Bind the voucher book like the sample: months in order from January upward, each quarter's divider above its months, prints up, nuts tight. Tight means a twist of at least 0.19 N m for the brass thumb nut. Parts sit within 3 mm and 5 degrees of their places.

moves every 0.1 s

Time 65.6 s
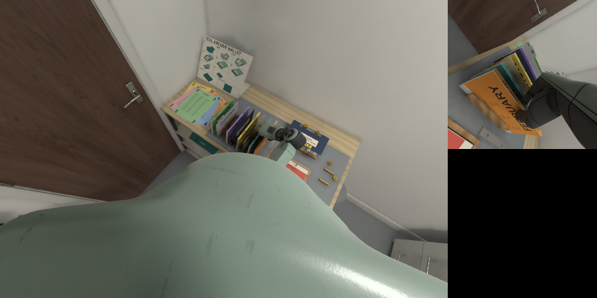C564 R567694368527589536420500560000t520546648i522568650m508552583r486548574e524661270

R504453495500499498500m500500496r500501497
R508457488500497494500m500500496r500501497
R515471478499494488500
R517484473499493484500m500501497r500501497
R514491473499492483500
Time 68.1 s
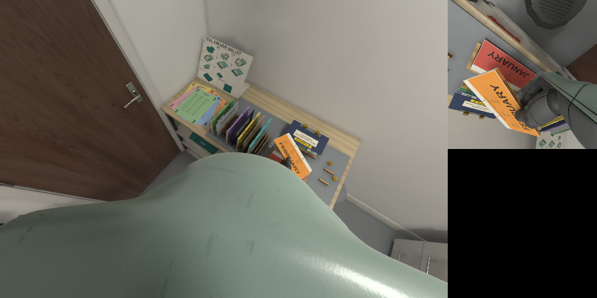C564 R585688325548510587468595506000t521545648i522568650m508554575r486552567e485661241

R507516488502489485500
R507517488502489484500
R507518489502490484500
R507517489502490485500
R507515490501490486500
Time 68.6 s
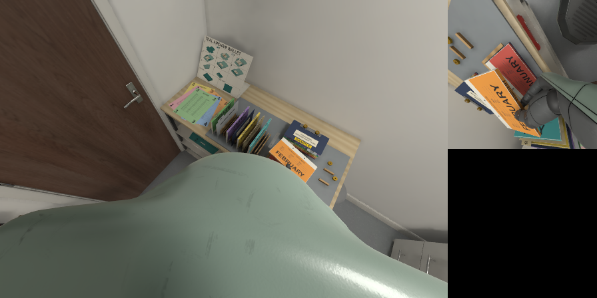C564 R588697319529496595495600506000t521545648i522568650m508554575r486552567e484661246

R506514491501492487500
R505512493501493489500
R504508495501495492500
R503504497500497495500
R501503498500498497500
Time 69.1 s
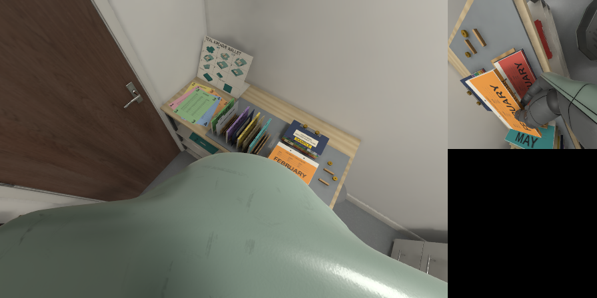C564 R590702315516490598512599508000t521545648i522568650m508554575r486552567e489662249

hold
hold
hold
hold
R500502500501500500500
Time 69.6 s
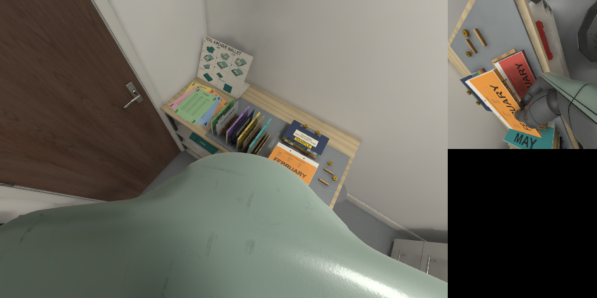C564 R590703315515490598513599508000t521545648i522568650m508554575r486552567e489662249

R500504500501501501500
R500507500501501502500
R499509500501501502500
R500508499501501502500
R500505499
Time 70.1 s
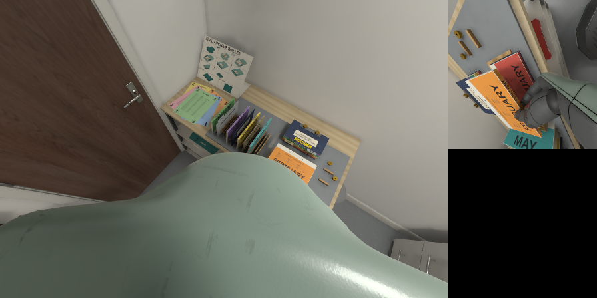C564 R590707315517489598509599509000t521545648i522568650m508554575r486552567e490663249

R500505500
R500506500
R500505500
R500506500
R500510500498500502500
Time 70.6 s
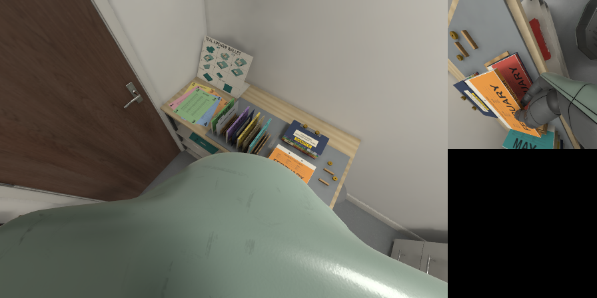C564 R590710315517489598509599509000t521545648i522568650m508554575r486552567e491663249

R500515500496500504500
R500516501495500504500t502531486
R500515501495500504500
R500508500497500502500
R500502500
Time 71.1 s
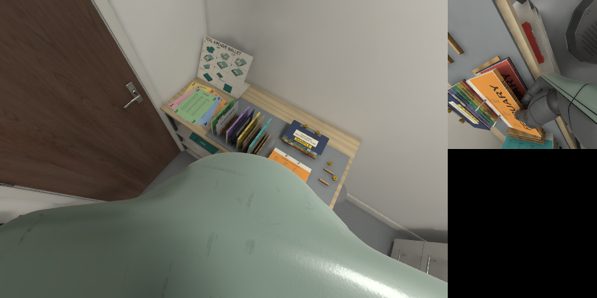C564 R590718315518498598502600501000t521545648i522568650m508554575r486552567e493663249

hold
hold
R500500500500500500500t501516494i503484494
R500501500t499500500i500499500
R500500500500500500500t500499500i500501500
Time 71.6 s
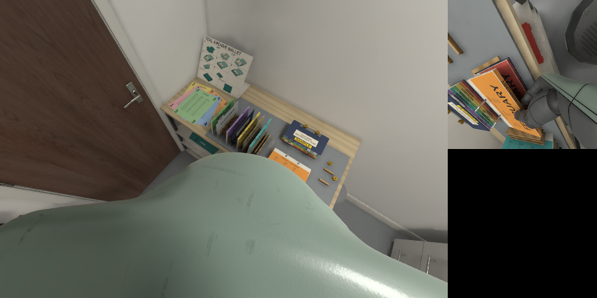C564 R590718315518499598502600501000t521544649i522568650m508554575r486552567e494663249

hold
Rt500500499i500500499
Rt500499500
Rt500495500i500503500m500500501r500500501
Rt499494500i499505500m500500502r500498505
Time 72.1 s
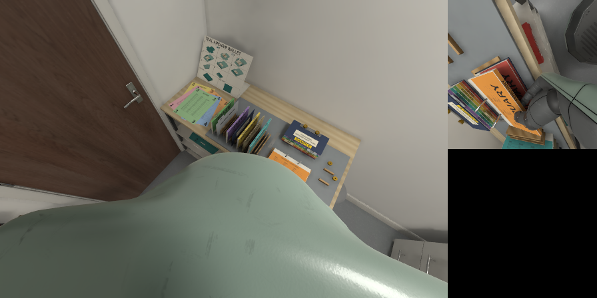C564 R590718315518499598502600501004t521541648i521574650m508554576r486552568e494663249

Rt499495500i499505500m500498509r500499506
Ri499504500m500499506r500499506
R500500500499500501500m499499508r500499506
R500499500498500502500m499500506r500499505
R500498500495500503500i500498500m500500506r500498505
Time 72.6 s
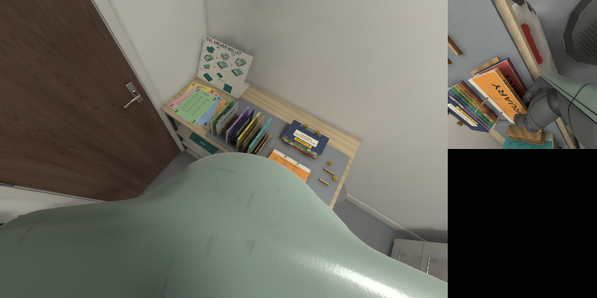C564 R590718315518502598500600498010t520537648i520581650m508552587r486550577e494663249

R500499500493500505500m500500503
R500499500492500507500i500496499m500500502
R500499501491500508500i500495499
R500499501490500508500
R500498500490500507500i501495499
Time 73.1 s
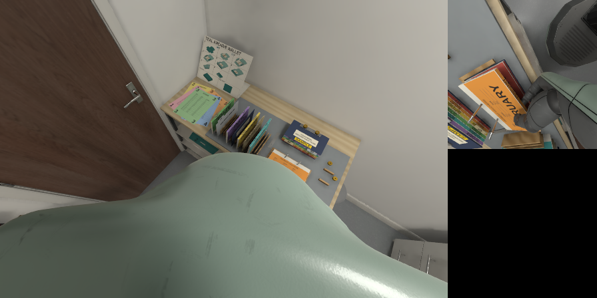C564 R590719315517519597488598483009t520537648i520578650m508552589r486548580e497664249

R500499500490500507500
R500500500490500508500i500495499
R501501500490500508500i500496500
R501501500491499508500
R500502500491499508500
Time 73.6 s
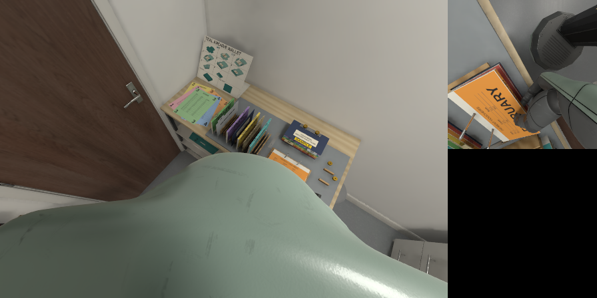C564 R590720315512541591473589464008t520537648i521575650m508552589r486548580e504664250

R500502501490500508500
R496500495492500506500
R488499486495500504500i500499499
R481490486498503504500
R477475497499508507500i500501500
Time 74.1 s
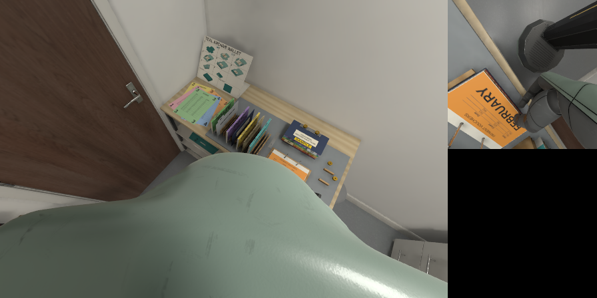C564 R584718310510551585461581456007t520537648i521574649m508552590r486548580e505664250

R477467510498512509500
R479468520498514511500
R481471526498515512500
R483474528499514512500
R484476528499514511500
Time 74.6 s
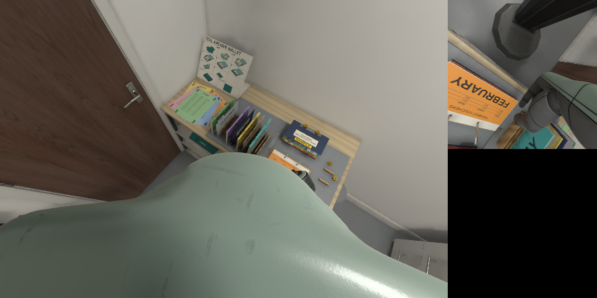C564 R574702322522558578435569467007t520537648i521575650m508552590r486548580e504664249

R484478530499515511500
R484479531499515512500
R485479531499515512500
R485480531499515512500
R485481532500515512500
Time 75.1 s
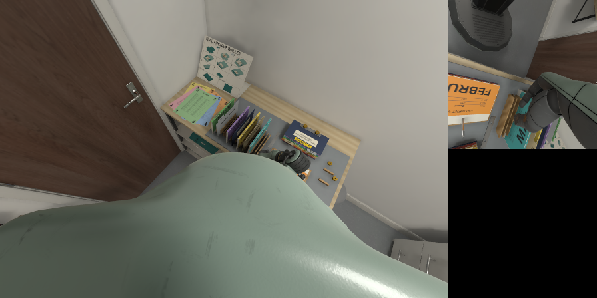C564 R566691337531567568416552487007t520537648i521575650m508552590r486548580e510664253

R485482533500514512500
R486483533499514511500
R485485533499515511500
R485487533499515512500
R485488534499515512500
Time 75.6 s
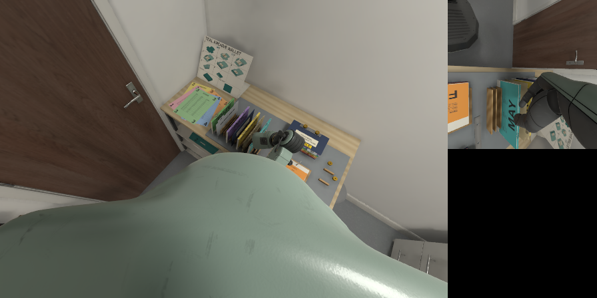C564 R558683355534576556406533512007t520537648i521575650m508552590r486548580e517663262

R485489534499515512500
R484491534500515511500
R484493534500515511500
R484496534499515512500
R485500534499515512500
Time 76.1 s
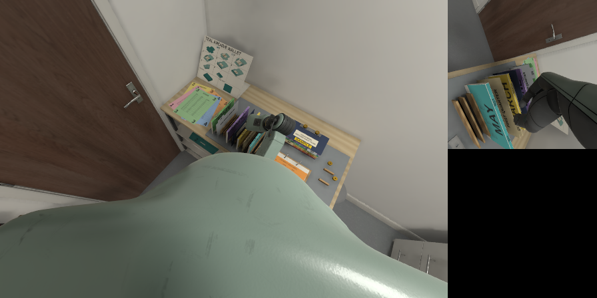C564 R549680372531585543409514539007t520537648i521575650m508552590r486548580e520661272

R486507534499516511500
R487515533499516511500
R489524528500513510500
R493533519501509507500
R497534511501505504500
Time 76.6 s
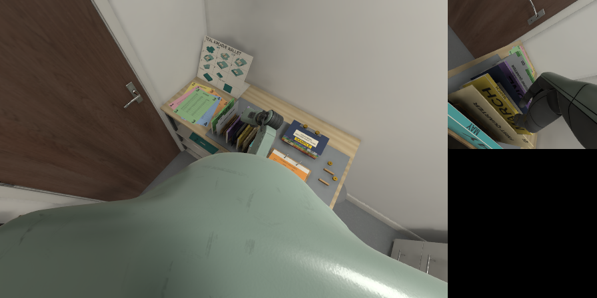C564 R544691385526590534419502558007t520537648i521575650m508552590r486548580e520660277

R499528504
R499517500
R499507499
R500502500
hold
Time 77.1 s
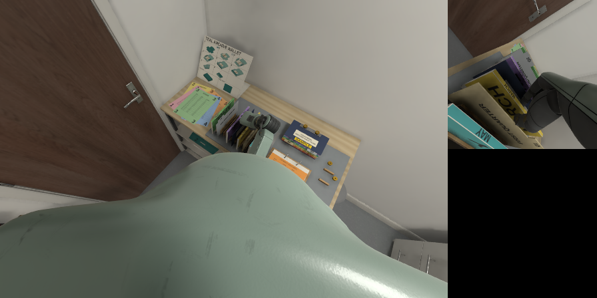C564 R543699386526590535420500560007t520537648i521575650m508552590r486548580e520660276

hold
hold
hold
Rt500504500i500497500
Ri500496500
Rt500504500
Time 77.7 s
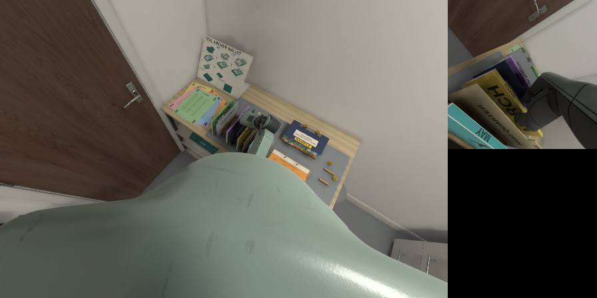C564 R544699386526590535420500560003t520540648i521572650m508552590r486548580e519660276

Rt500504500i501496500
Ri501496500
Rt500503500
Rt500502499
Rt501515495i502486495m500500497r500501498
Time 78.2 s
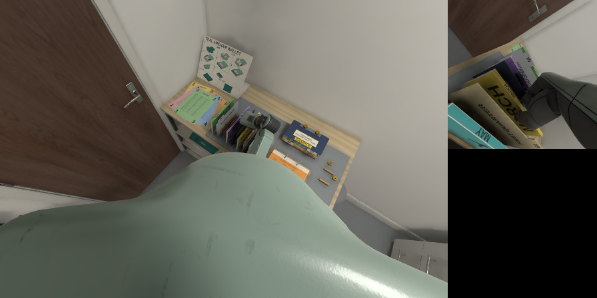C564 R544699386526590535420500560000t520543648i522569650m508552590r486548580e519660276

Rt503526489i505474488m500499496r500500496
R500499500t504531486i506469484
R500487500i506470485m500500496r500500496
R500472500t504531486m500500496r500500497
R500457500m500500496r500500497
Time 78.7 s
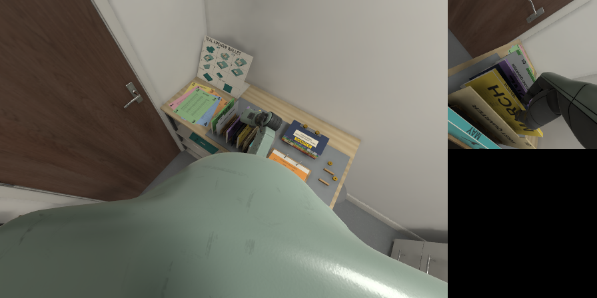C564 R543691386526590535420500560000t520545648i522567649m508552583r486549574e520660277

R500449500m500500496r500501497
R500445500
R500445500t504530487m500500496r500501497
R501446499500499499500
R503447496500498497500m500501497r500501497
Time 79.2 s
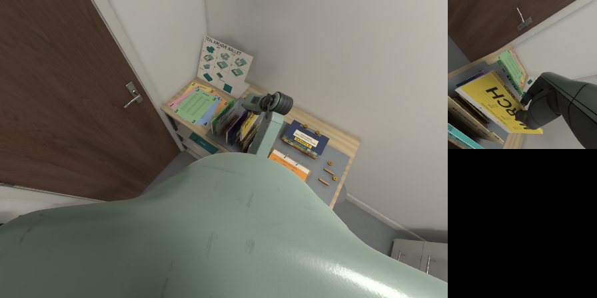C564 R544662385526590535419501559000t519545648i522567649m508552578r486550570e524656286

R508455489500495493500
R513467481500492488500
R515480477501491485500m500501499r500501499
R514491477501490484500
R513501477501490484500
